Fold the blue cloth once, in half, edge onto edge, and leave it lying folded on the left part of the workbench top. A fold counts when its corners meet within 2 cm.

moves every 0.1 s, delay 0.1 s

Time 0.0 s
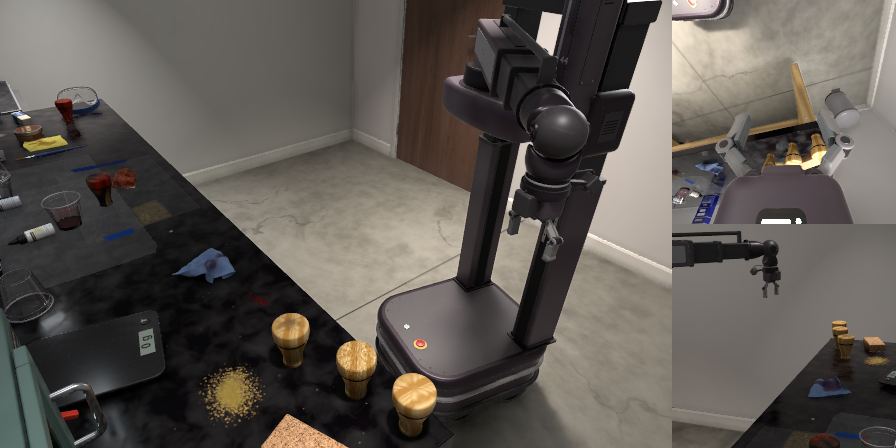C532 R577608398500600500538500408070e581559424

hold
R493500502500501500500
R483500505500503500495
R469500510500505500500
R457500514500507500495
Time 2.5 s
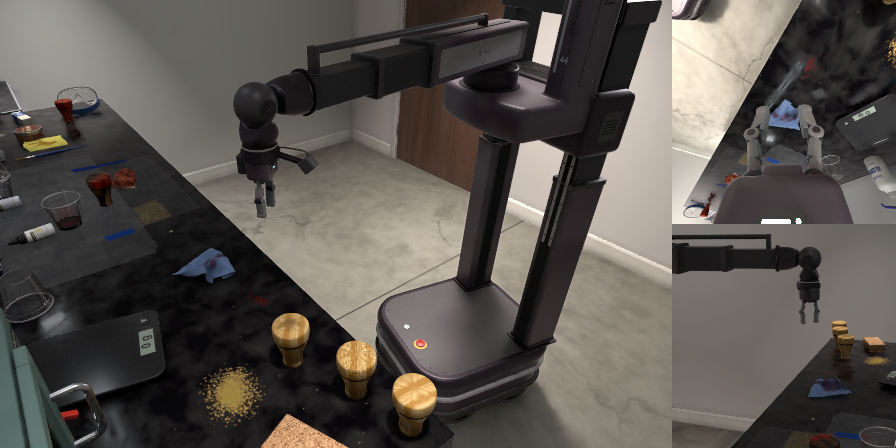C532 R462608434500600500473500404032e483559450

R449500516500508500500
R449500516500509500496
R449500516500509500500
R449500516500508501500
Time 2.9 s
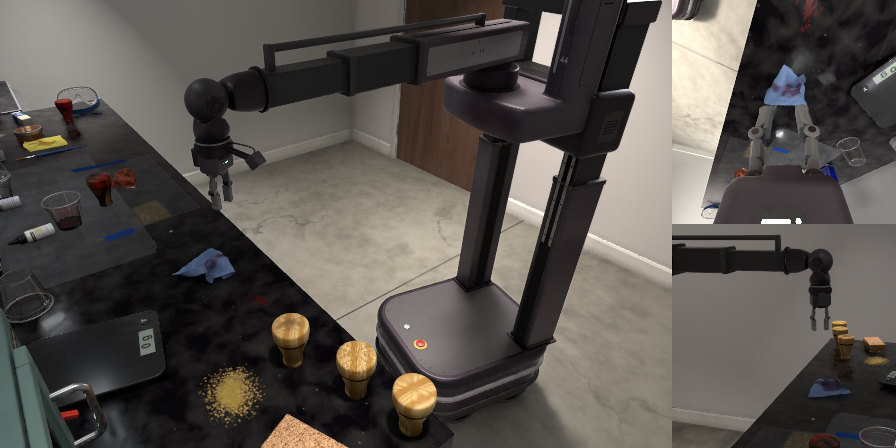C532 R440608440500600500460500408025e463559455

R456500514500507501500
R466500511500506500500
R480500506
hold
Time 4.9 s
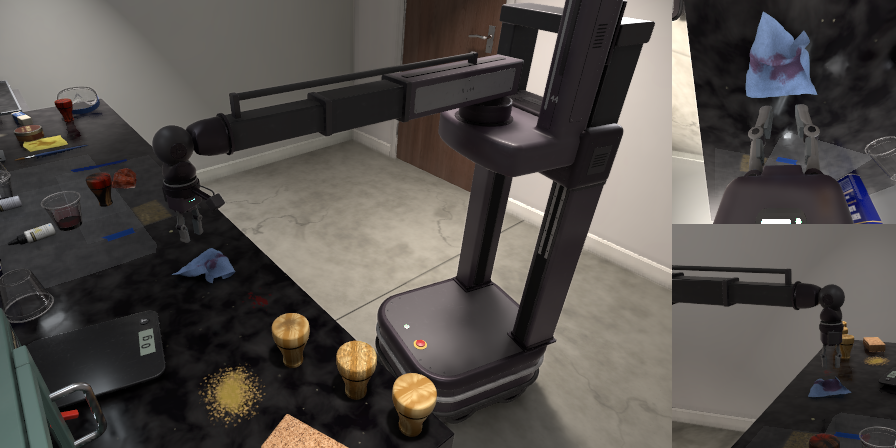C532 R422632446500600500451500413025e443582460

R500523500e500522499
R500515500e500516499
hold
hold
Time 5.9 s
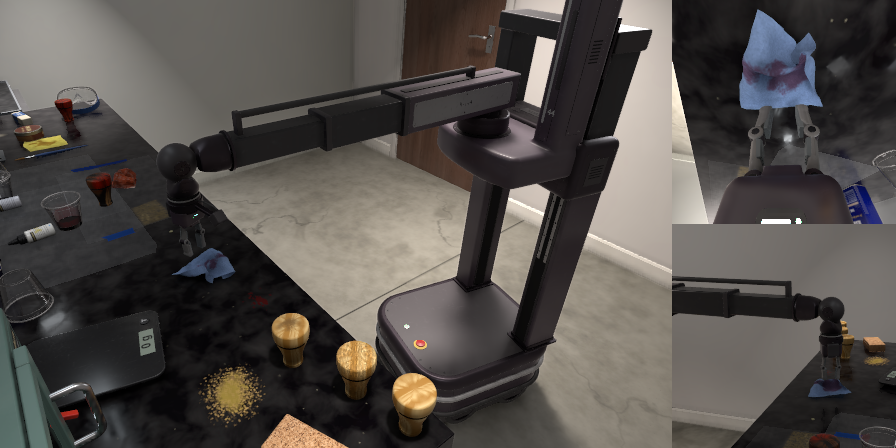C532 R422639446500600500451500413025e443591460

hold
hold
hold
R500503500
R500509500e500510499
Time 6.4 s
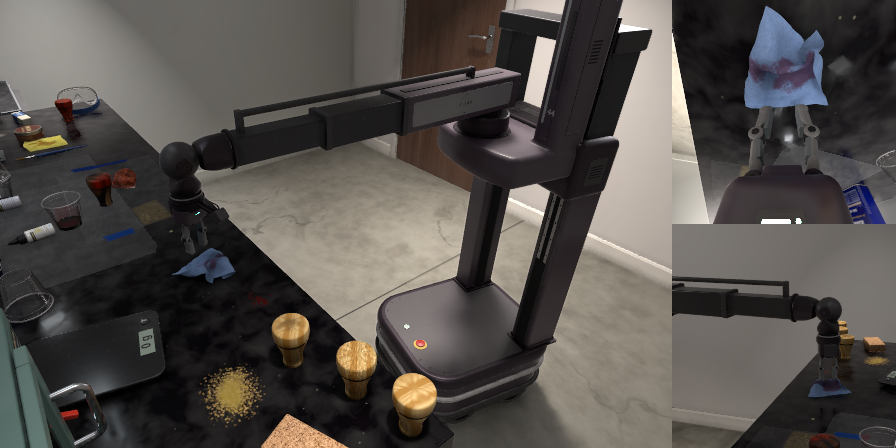C532 R422639448500600500451500413025e444591462

R500517500e500517499
R500523500e500521499
R500523500e500523499
R500519500e500519499
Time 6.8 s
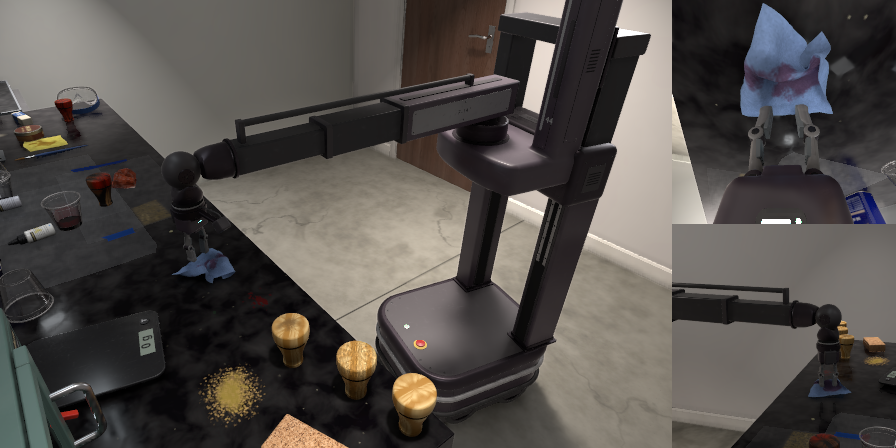C532 R422646448500600500451500413025e444597462

R500511500e500511499
R500503500500500500497
hold
hold
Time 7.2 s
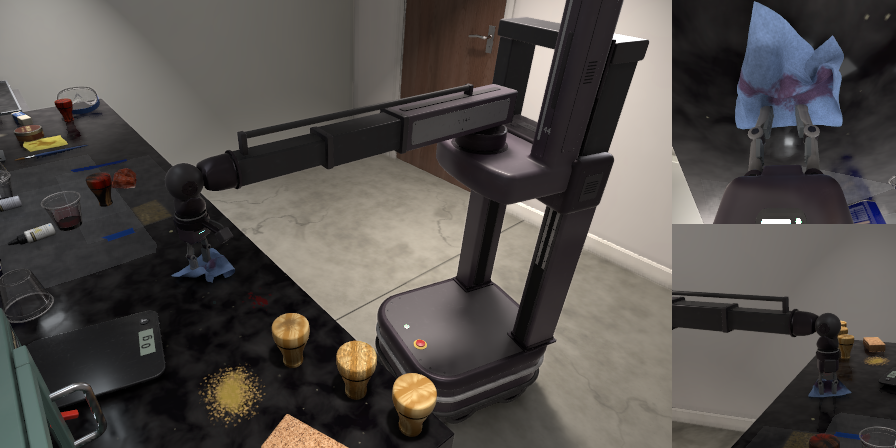C532 R423651448500600500451500413025e444602462

hold
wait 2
R500501500500495500500
R502501501500490500500
R504501503500486500500
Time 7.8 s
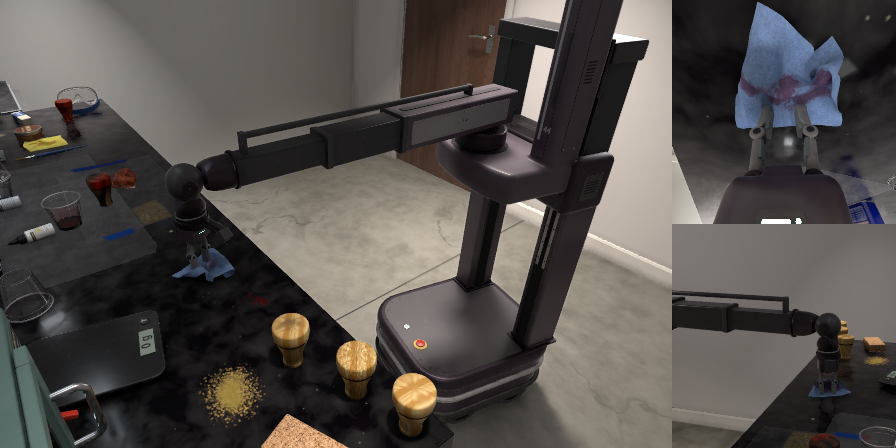C532 R423651448500600500453500412023e444602462

R506501505500482500500
R509501507501481500500
R511501508501481500500
R512500509501480499500
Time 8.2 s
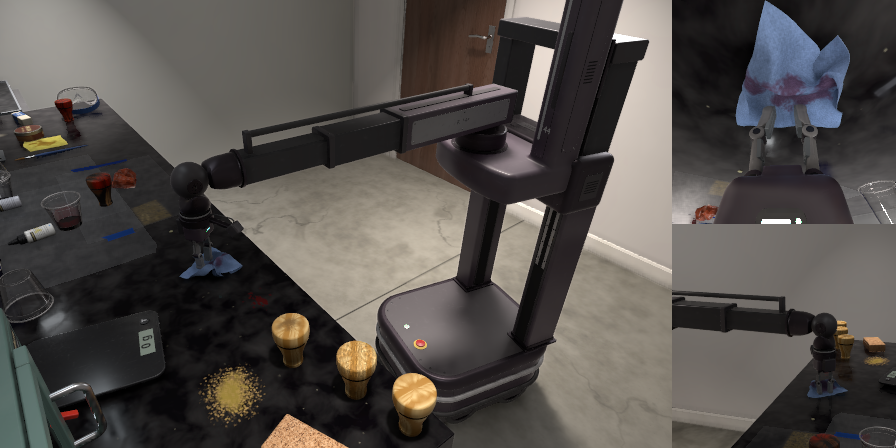C532 R425651450499600499475499403022e447602464

R513501510501480499500
R513501510501481499500
R515501511501481499500
R515501511501481500500
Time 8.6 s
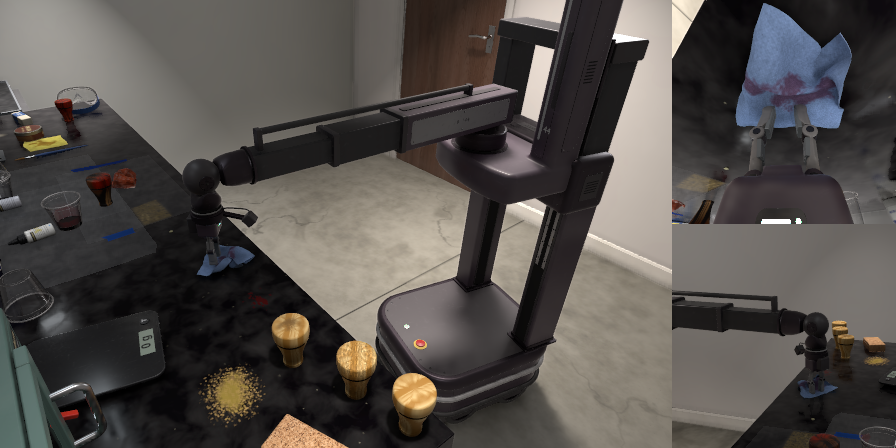C532 R430651454500600499504499400022e452602467

R516501512501480500500
R518501514501480499500
R520501515501481499500
R522500517501481500500
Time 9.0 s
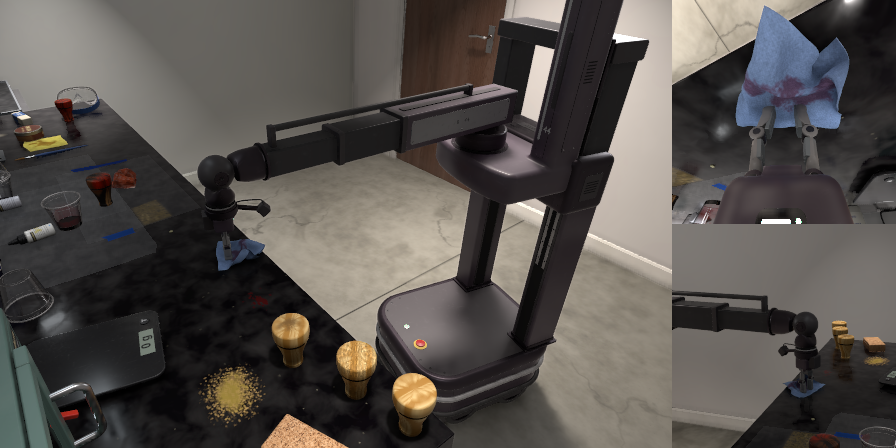C532 R437651459500600499532499405022e458602472

R523500518501481500500
R520501516501484499500
R516501512501488499500
R509501507501493500500
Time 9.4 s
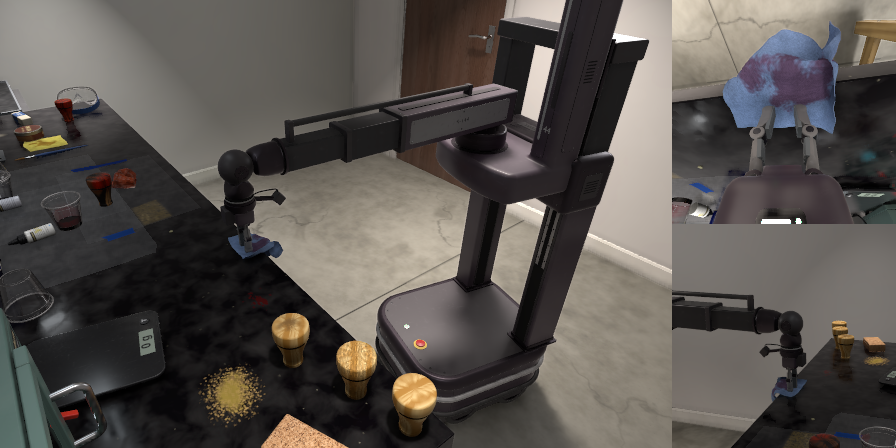C532 R445651465500600499555499416022e467602479

R503501503501497500500
hold
hold
hold
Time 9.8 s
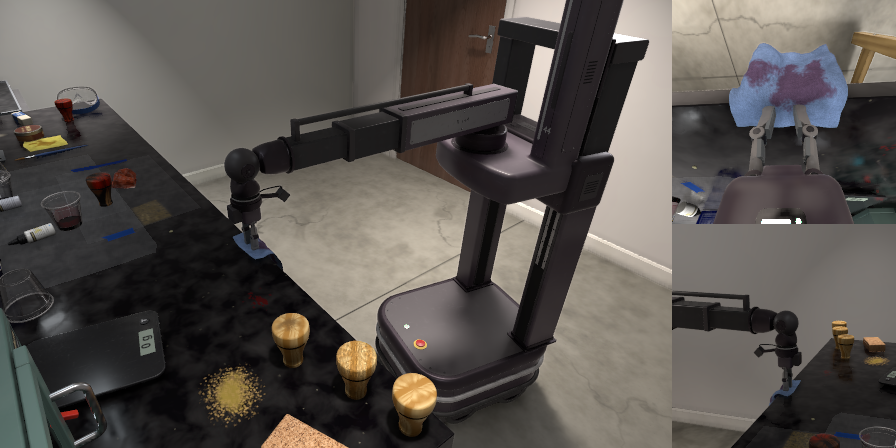C532 R448651467500600499560499420022e470602480

hold
hold
hold
hold
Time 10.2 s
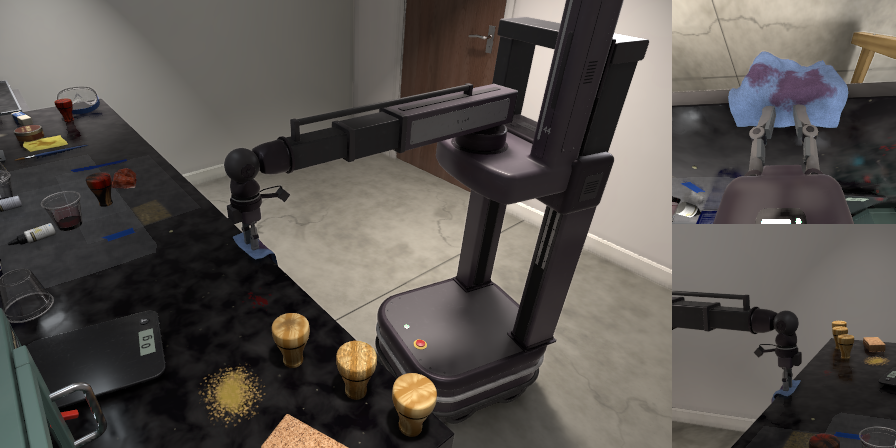C532 R448651467500600499560499420022e469602480

hold
hold
hold
hold
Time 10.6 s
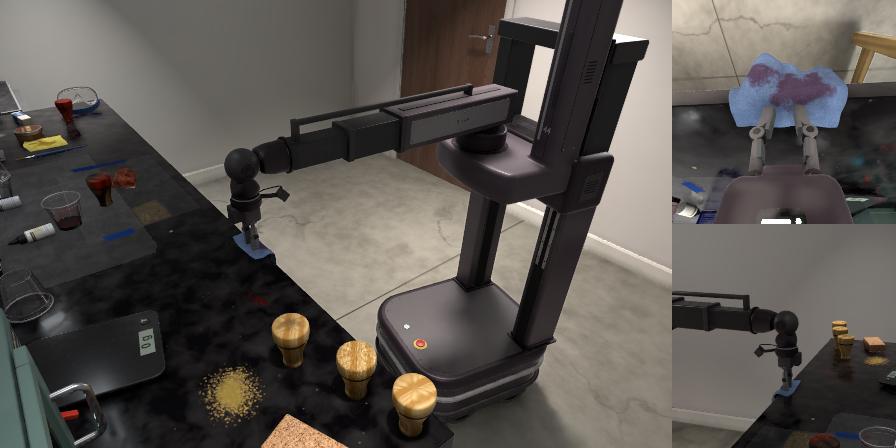C532 R448651467500600499560499420022e469602480

hold
hold
hold
hold
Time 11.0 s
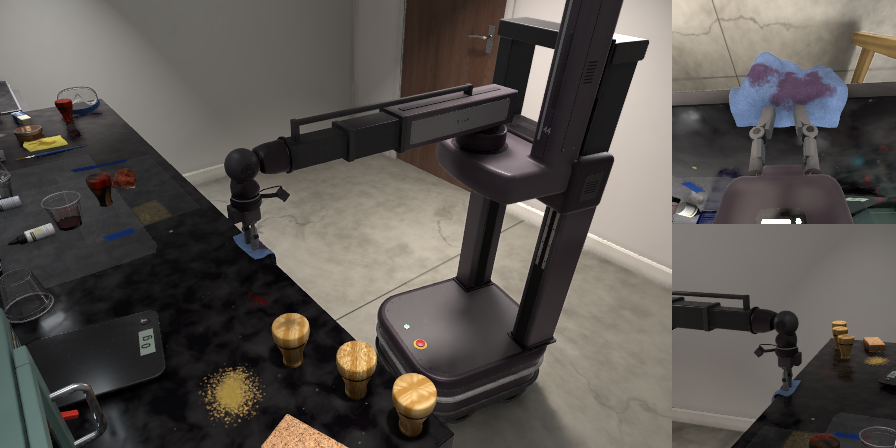C532 R448651467500600499560499420022e469602480

hold
hold
hold
hold
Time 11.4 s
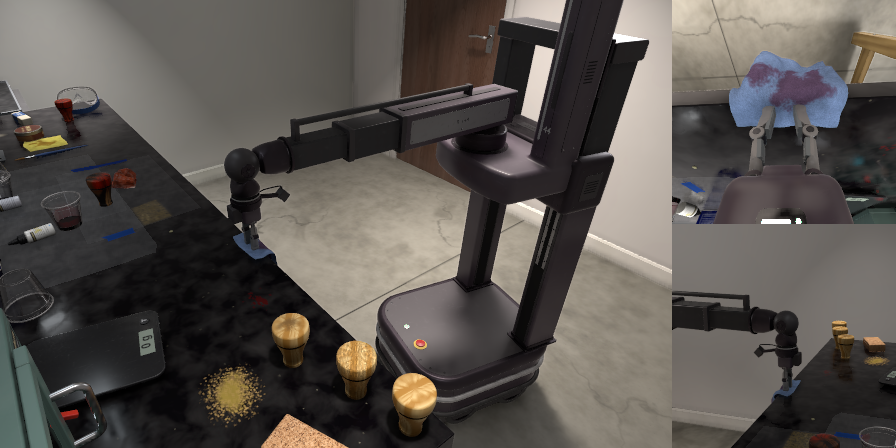C532 R448651467500600499560499420022e469602480

R496500498
R490500494
R483501488
R478501485
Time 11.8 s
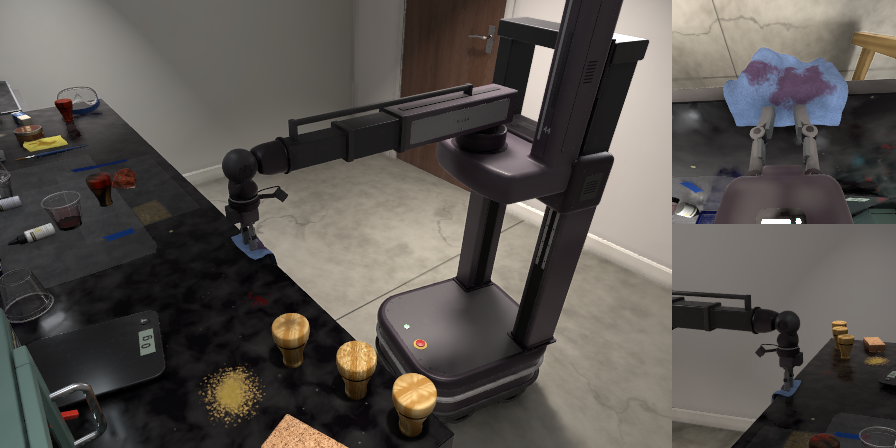C532 R446651466500600500560500420022e468602479

R475501483
R475501482
R480501485
R485501489
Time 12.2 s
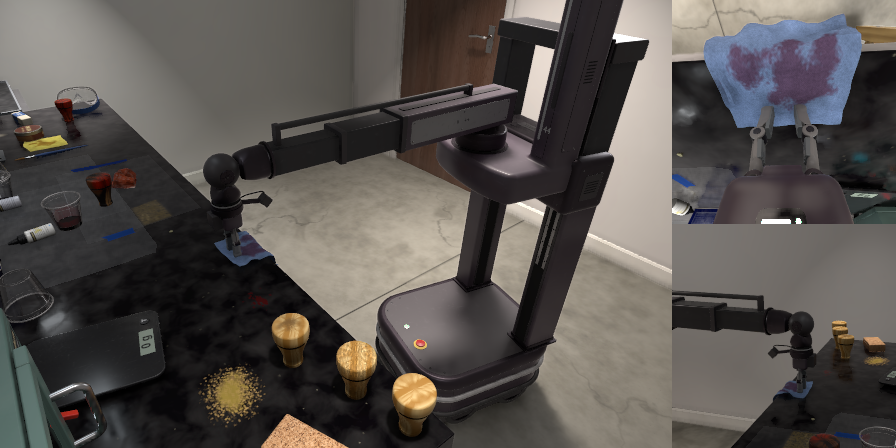C532 R437651459500600500560500420022e459602473

R491501494
R495501497
hold
hold
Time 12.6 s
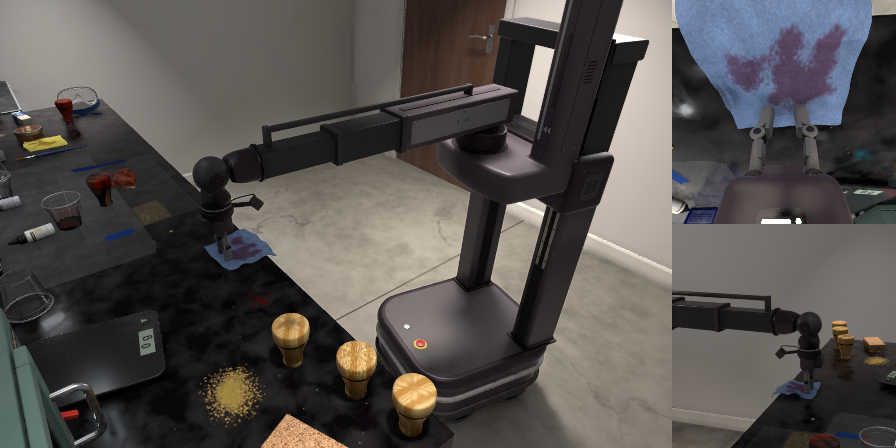C532 R434651457500600500560500420022e455602470

hold
hold
R498501499498500503500
R498500499495500507500
R498499499492499511500
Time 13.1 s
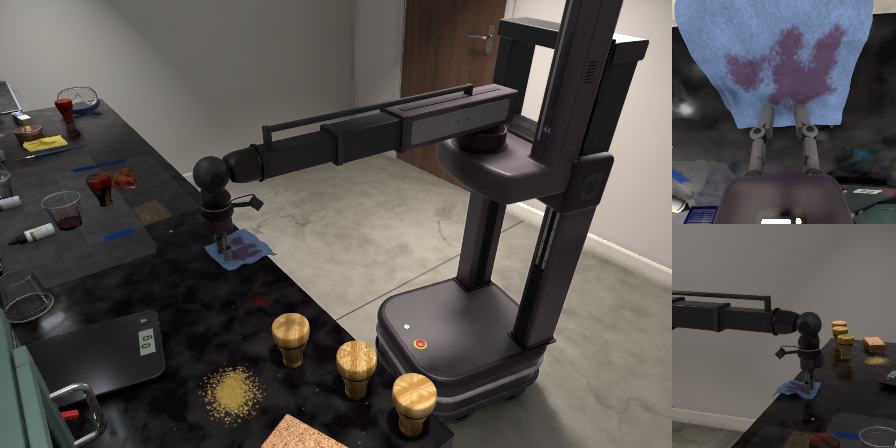C532 R434651457499600499560500420022e456602470

R499497500490498514500
R501494501490497515500
R503492503491495515503
R504492504493492514500
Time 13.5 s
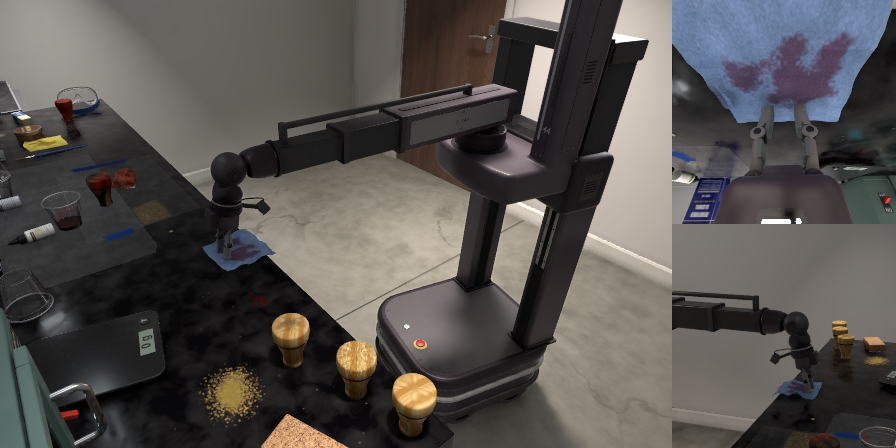C532 R434650456481597486562501422022e465602477

R505492504496489513506
R506493504499486512500
R506494504501485510500
R506495505502485509500
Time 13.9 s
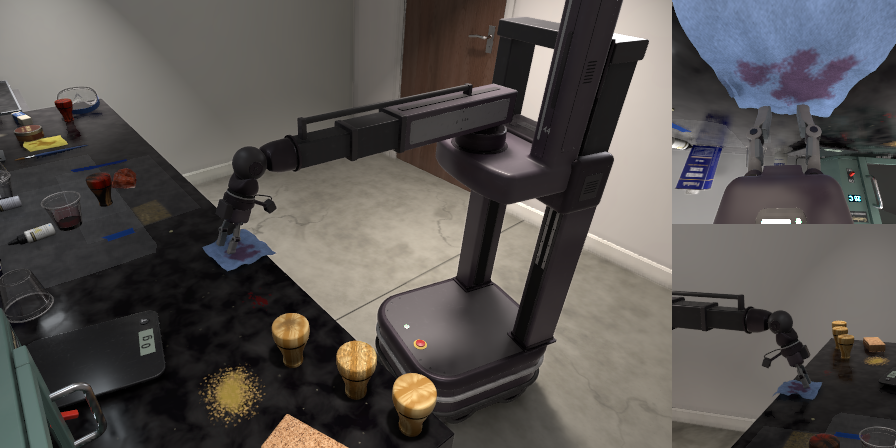C532 R436646458466591475573509432028e474602484

R506496505503485509505
R506496505504484509500
R506496504505484509504
R507497504505485508500
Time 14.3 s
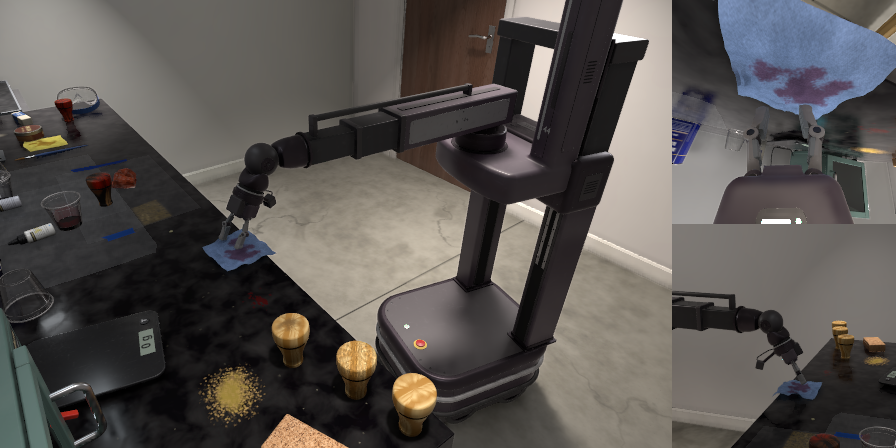C532 R438644460460587470585522451033e480602488

R507497505506485508504
R507498506506485508500
R507498505506485507504
R508498505507485507500
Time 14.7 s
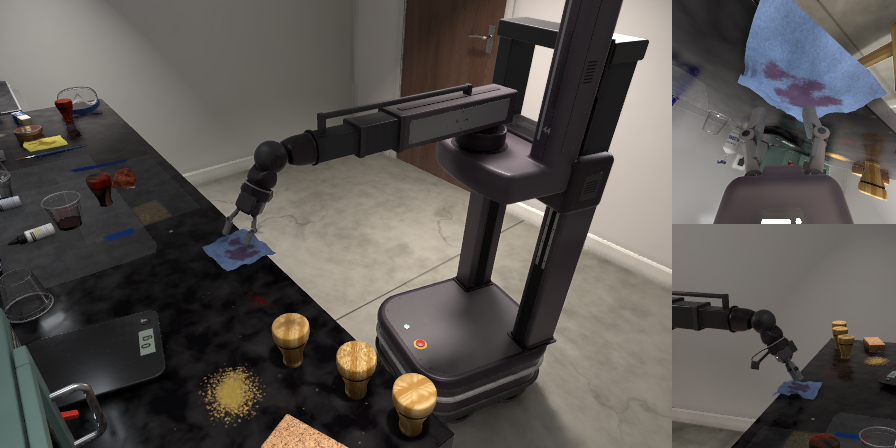C532 R441643462457584468590536474040e484602491

R508498506507485508505
R508498506507485508500
R508498506507485507505
R508499505507485507500
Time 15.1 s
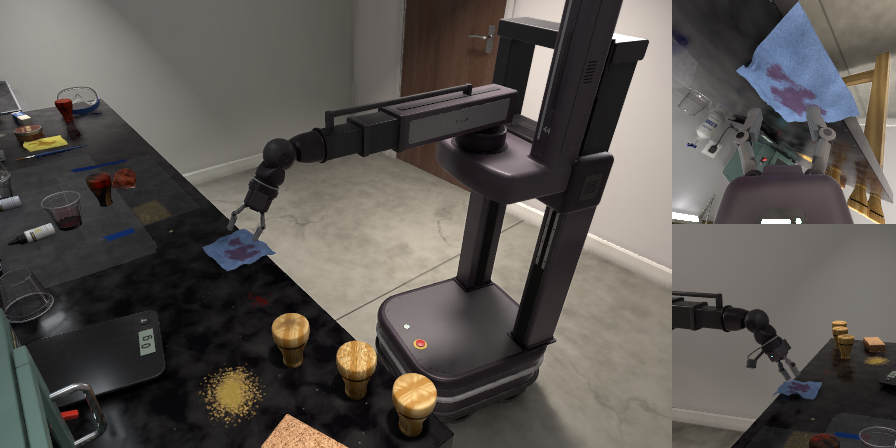C532 R445642465455583466588547499049e489602494

R508499506508485507506
R508499506508486507500
R508499506508486507507
R508499506508485507500
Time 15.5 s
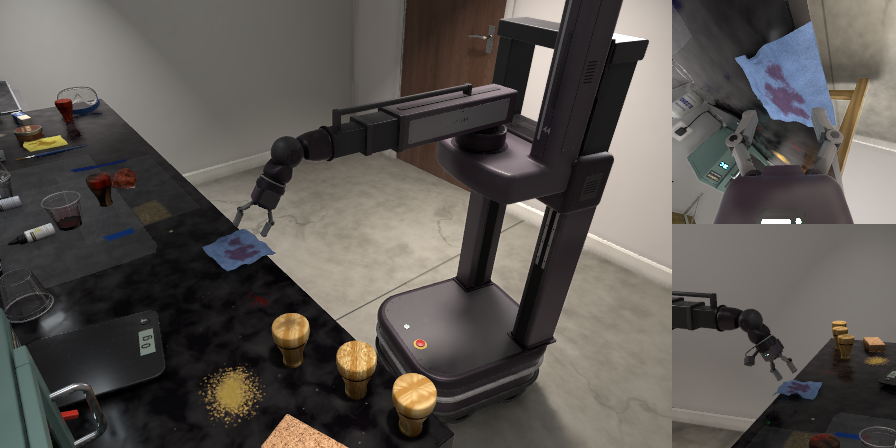C532 R448642467454582465580555523058e493602497

R508499506508486507504
R506499505506489505500
R504500503504492503500
R502500502502495502500
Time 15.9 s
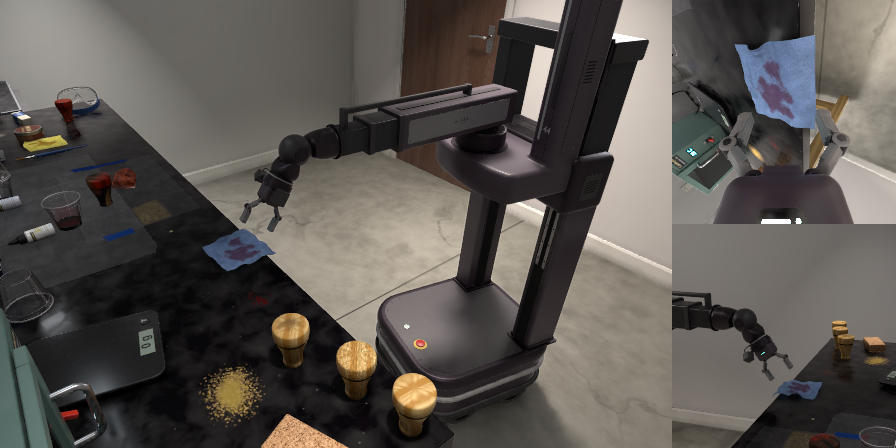C532 R451642470453581465568559545066e497602500

R501500501501498501500
R500500500
hold
R500501500
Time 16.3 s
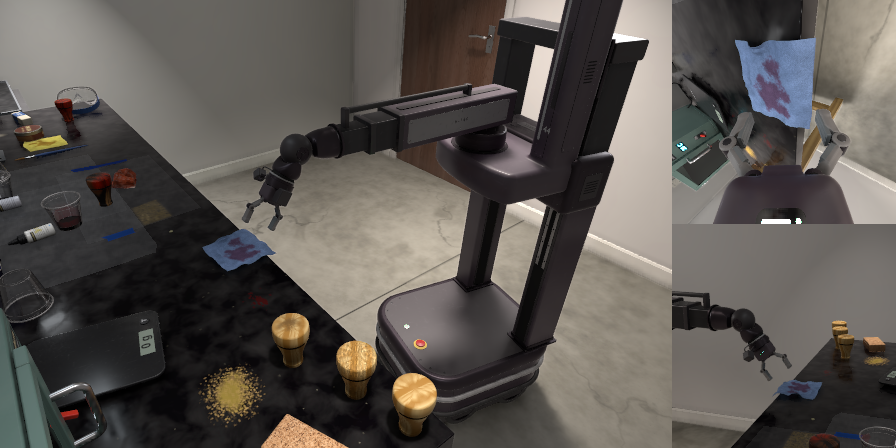C532 R452642470453581464564559549066e497602501

R500505500e500505500
R500513500e500513500
R500521500e499519499
R500525500e499523499
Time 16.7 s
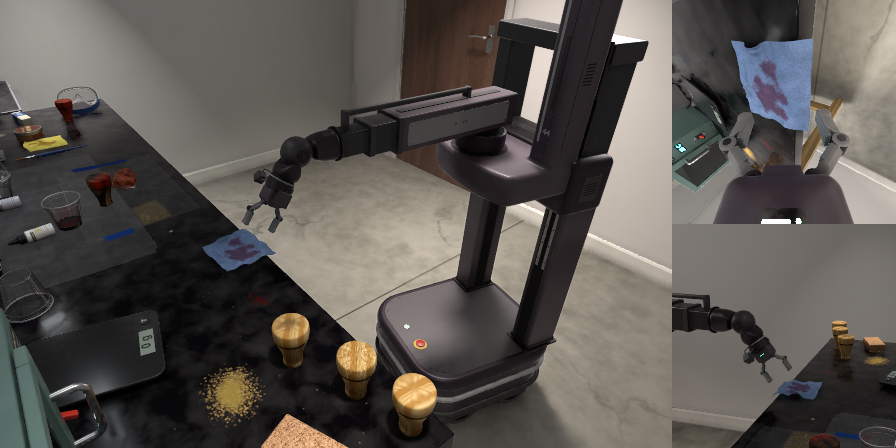C532 R452644470453581464564559549066e497605501

R500525500e499523499
R500520500e500521500
R500512500e500512500
hold
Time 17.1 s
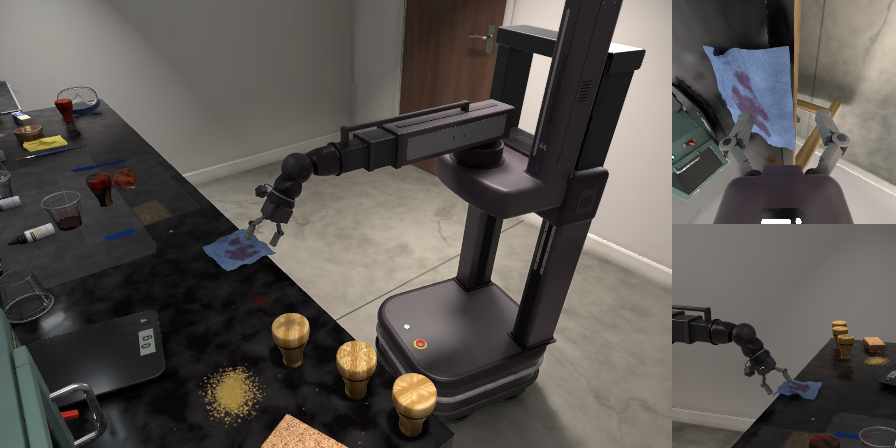C532 R452654470453581464565559549066e497614501

hold
hold
hold
R494500496
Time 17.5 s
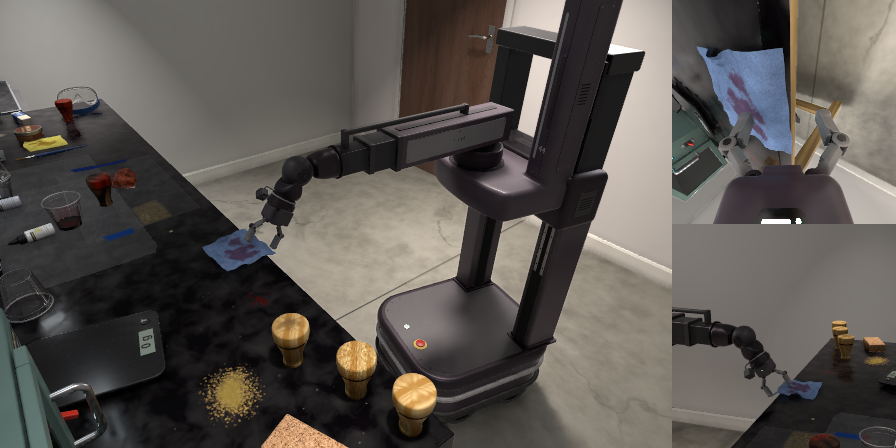C532 R452655470453581464564559549066e497615501

R488500492
R484500490
R486500492
R492500495
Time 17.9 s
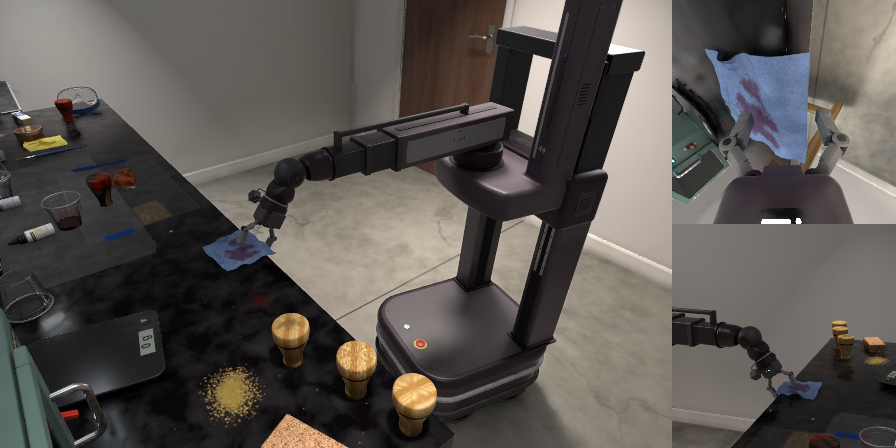C532 R447655467453581464564559549066e493615498

R497500498
hold
hold
R500497500
R500491500e500491500
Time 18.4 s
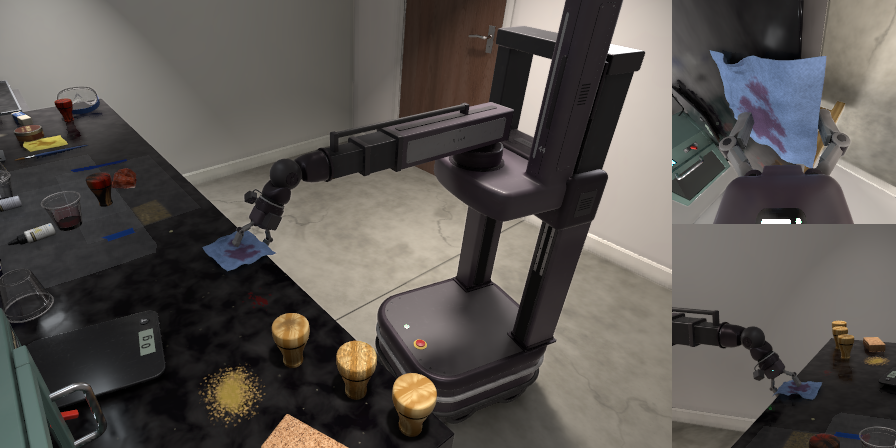C532 R446655466453581464564559549066e491615497

R500485500e500485500
R500483500e500483500
R500487500e500487500
hold
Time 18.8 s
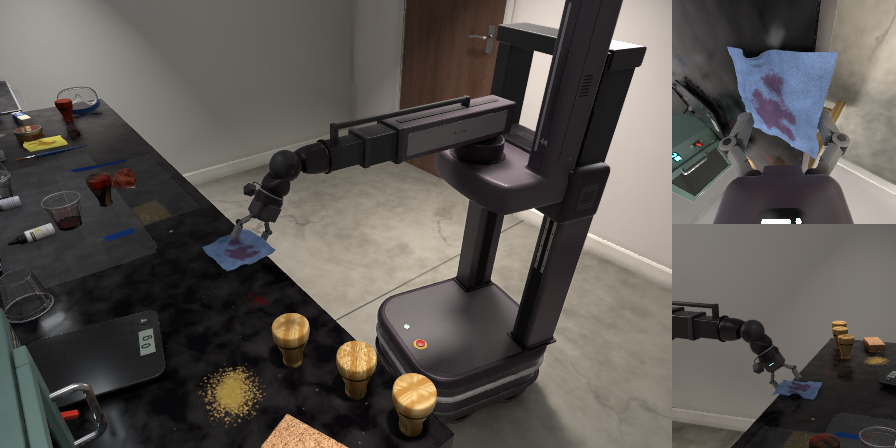C532 R446649466453581464564559549066e491610497

hold
hold
hold
R504500503500500500487
R508500506500500500474
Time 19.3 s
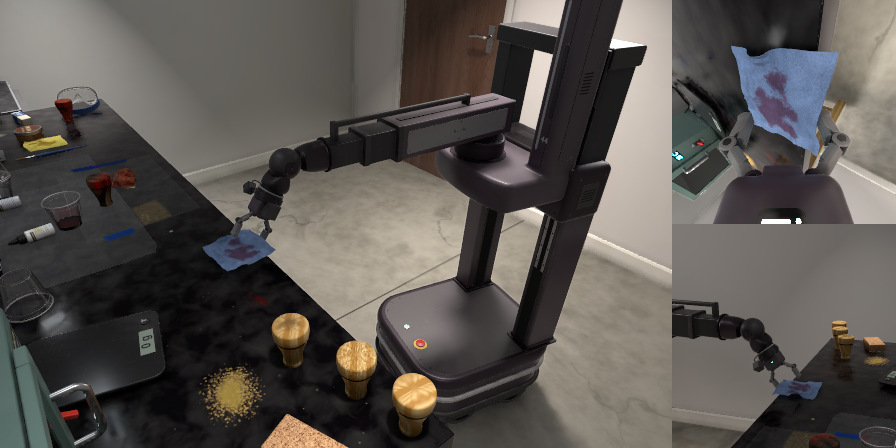C532 R446648466453581464564559549066e491609497

R508500507501500499500
R507501505501500499466
R506502504501500498500
R506503504502500498477
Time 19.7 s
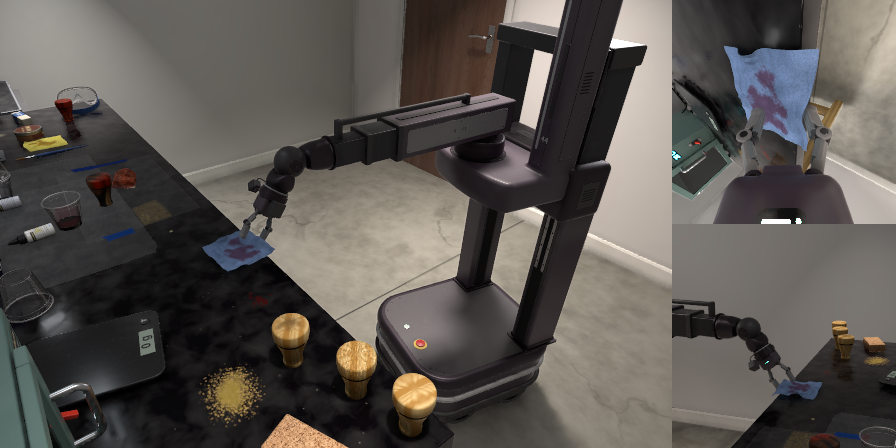C532 R449648469454581465565558549037e494609499

R505503504502500497500
R505504504502500497478
R505504504503500496500
R504504503503500496500
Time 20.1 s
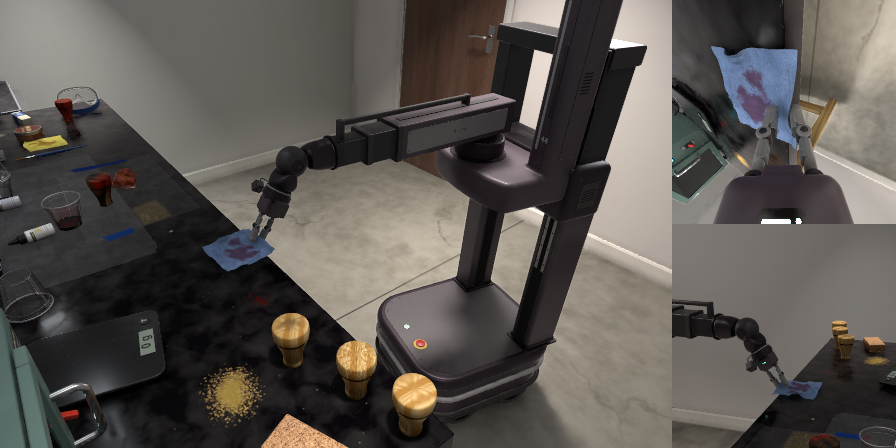C532 R451650470457584467567554551009e494609499

R502503502
R501501501
hold
hold
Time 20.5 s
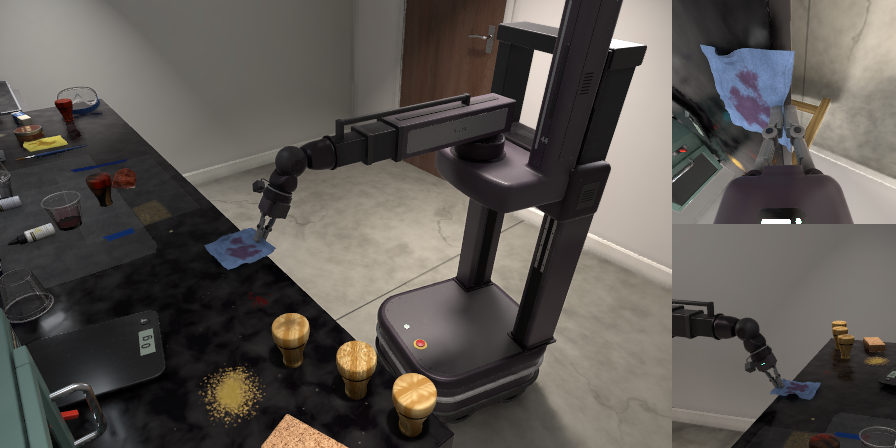C532 R452651472460586470569550552002e494609499

hold
R500498500
R500491500e500491499
R500484500e500484499
R500481500e499481499
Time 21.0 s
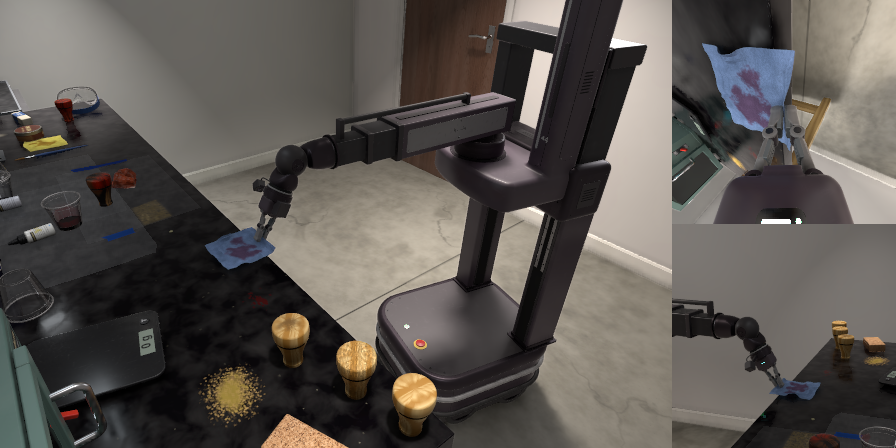C532 R453650471460586470569550552002e494607499

R500484500e499484499
hold
hold
hold
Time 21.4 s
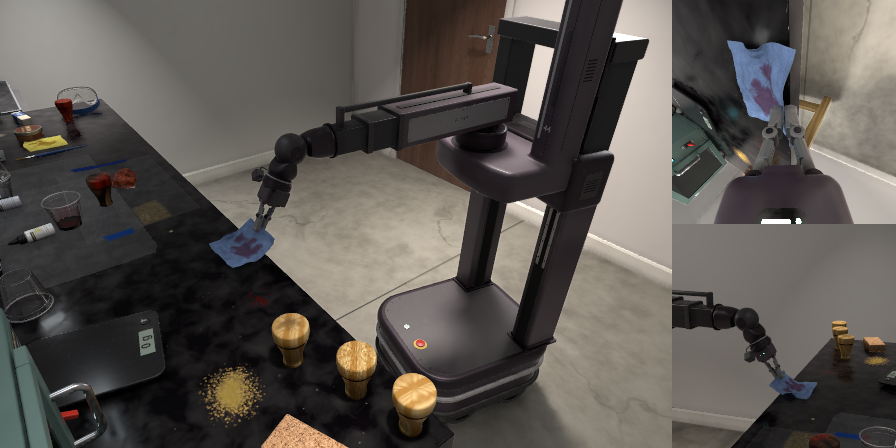C532 R453643471460586470569550552002e494601499

hold
hold
R500503500502500497500
R501506501505500493500
R502509502508500489500
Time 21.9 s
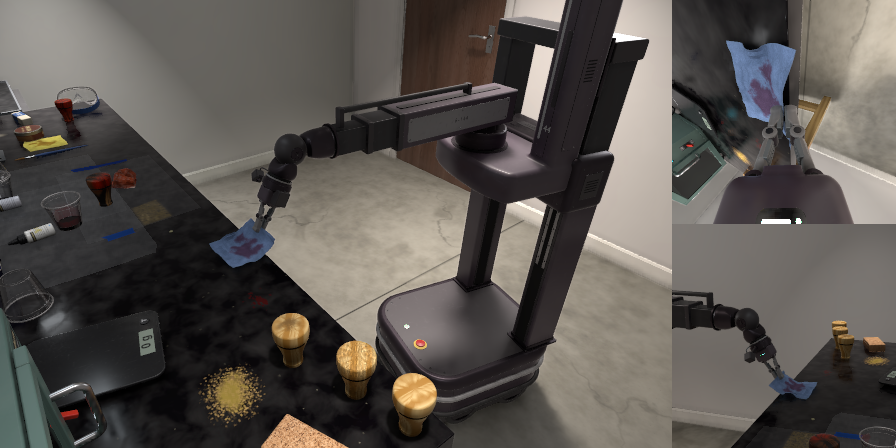C532 R453644472461587470570549553002e494601499

R502511502510500486500
R502511501511500485500
R501509500511500485500
R500506500511500485500
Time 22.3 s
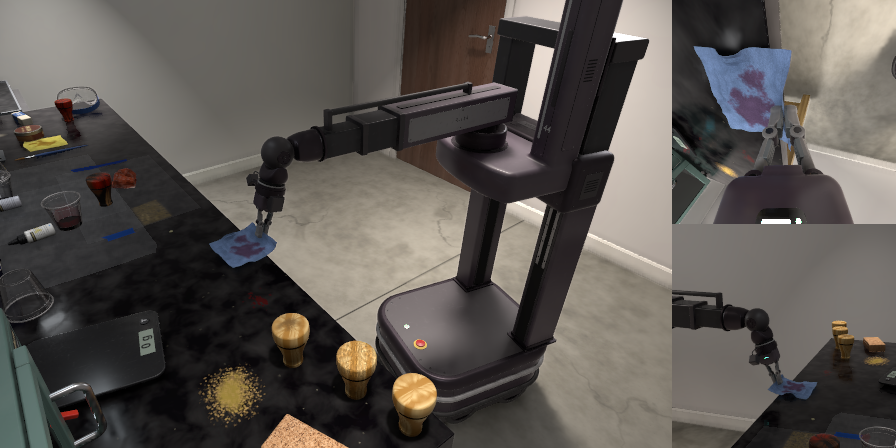C532 R453648472478596483577528558002e486601493

R499503499511501486500
R495501492508503489500
R492500484505506493500
R492501483502511497500
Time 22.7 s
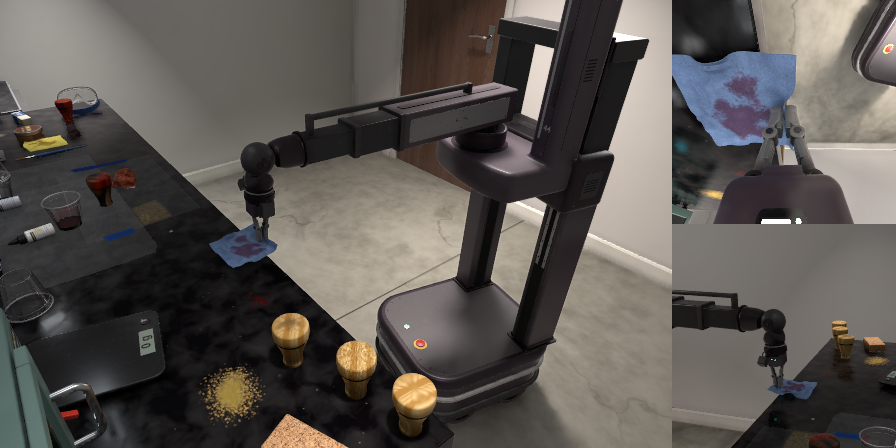C532 R453650471497600498581504559002e476601485

R494500487501516499500
R495500489500518500500
R495500488499518500500
R495500486499518500500
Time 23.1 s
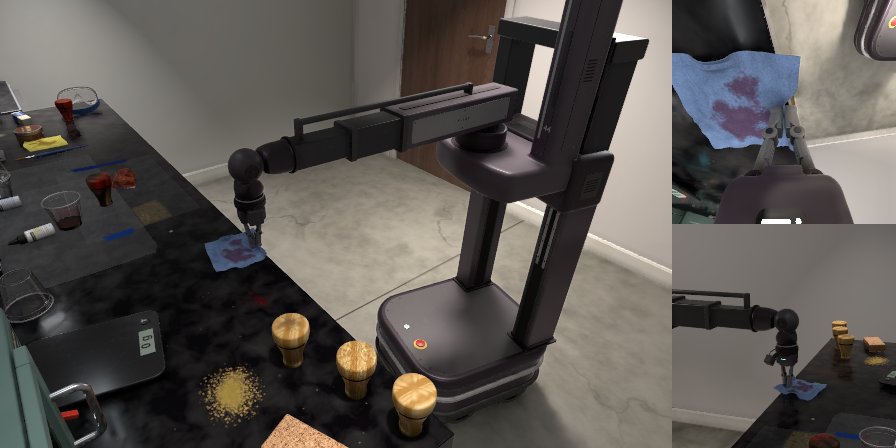C532 R450650465500600500591500541002e472601478

R494499486500519500500
R494499486500519500500
R495500485500518500500
R495500484500518500500
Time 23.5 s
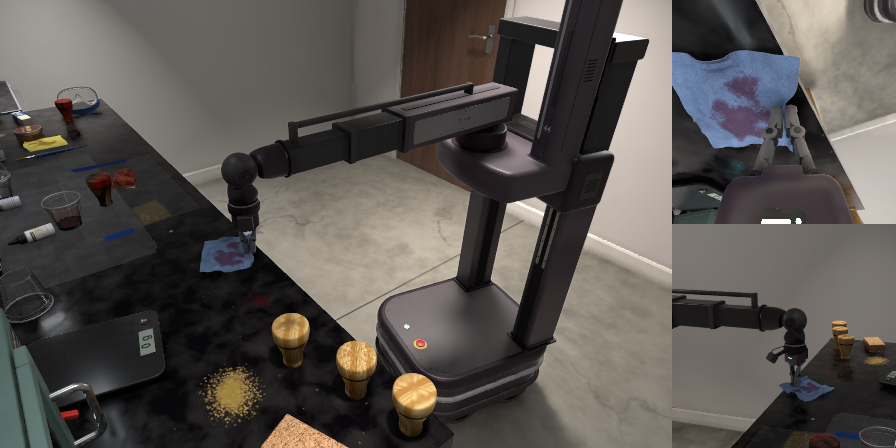C532 R448650459500600500599500514002e469601473

R495500484500518500500
R495500484500518500500
R496500484500519500500
R496500484500519500500
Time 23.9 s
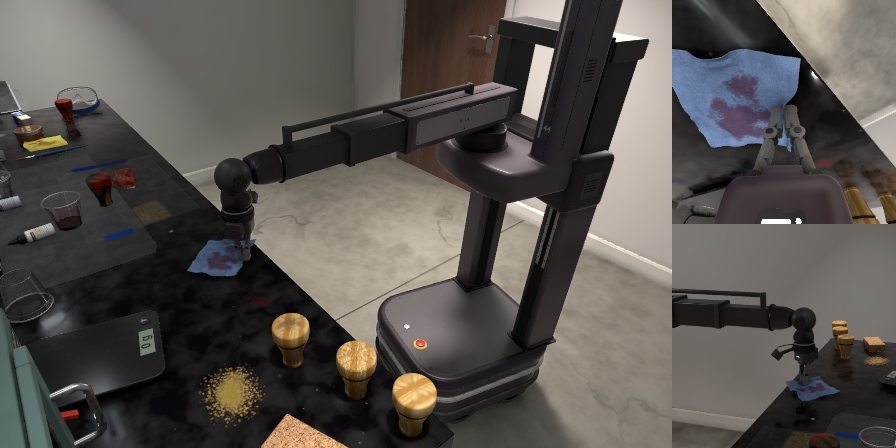C532 R446650452500600500599500487002e467601466

R496500484499518500500
R496500484499518500500
R497500484500518500500
R498500484500518500500
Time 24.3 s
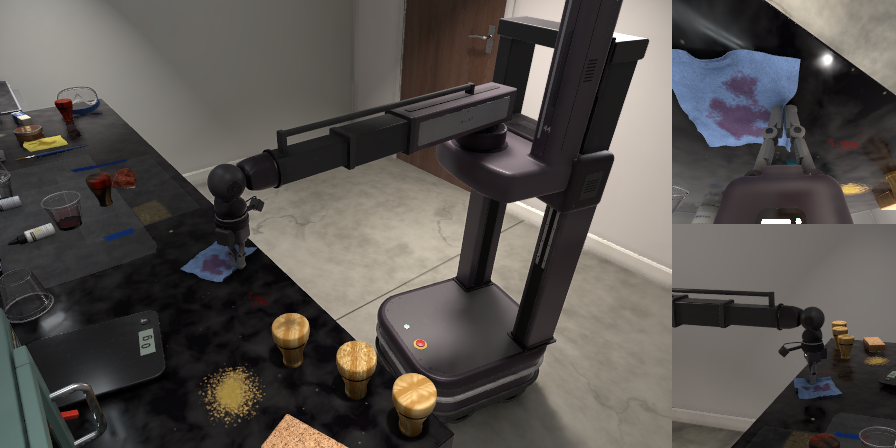C532 R444650445500600500592500460002e465601460

R498500484500519500500
R499500485500519500500
R499500486500518500500
R500500487500518500500
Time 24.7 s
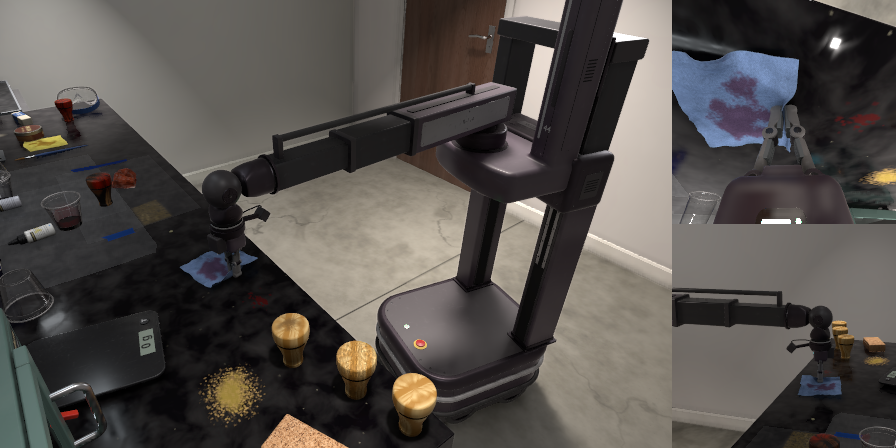C532 R443650438500600500577500436002e464601453

R501500486500517500500
R504500480500511500500
R506500474
R507500476
